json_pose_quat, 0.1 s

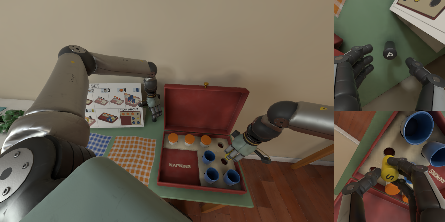R 505 -92 129, 4 8 -100, -94 35 -1, 29, tips 0 -23 145, 23 5 146, 0 23 146, -23 6 147. L 551 411 93, -1 0 -100, 41 91 0, 63, tips 0 42 145, 23 -39 147, 0 -39 146, -23 -39 147. Base. Head 32 46. Camera 124 44 680, 59 36 -72, 52 -85 0
{"right": {"position": [0.505, -0.092, 0.129], "rotation": [0.041, -0.572, 0.819, 0.021], "gripper": 0.029, "thumb": [0.000, -0.023, 0.145], "index": [0.023, 0.005, 0.146], "middle": [0.000, 0.023, 0.146], "ring": [-0.023, 0.006, 0.147]}, "left": {"position": [0.551, 0.411, 0.093], "rotation": [0.002, -0.211, -0.977, 0.001], "gripper": 0.063, "thumb": [0.000, 0.042, 0.145], "index": [0.023, -0.039, 0.147], "middle": [0.000, -0.039, 0.146], "ring": [-0.023, -0.039, 0.147]}, "base": [0.000, 0.000, 0.000], "head": [0.551, 0.799]}

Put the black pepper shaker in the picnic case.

{"right": {"position": [0.506, -0.091, 0.109], "rotation": [0.042, -0.571, 0.819, 0.021], "gripper": 0.014, "thumb": [0.000, -0.015, 0.142], "index": [0.023, 0.006, 0.146], "middle": [0.000, 0.015, 0.144], "ring": [-0.023, 0.004, 0.146]}, "left": {"position": [0.553, 0.413, 0.075], "gripper": 0.055, "thumb": [0.000, 0.037, 0.145], "index": [0.023, -0.035, 0.147], "middle": [0.000, -0.035, 0.146], "ring": [-0.023, -0.035, 0.147]}, "head": [0.548, 0.798]}
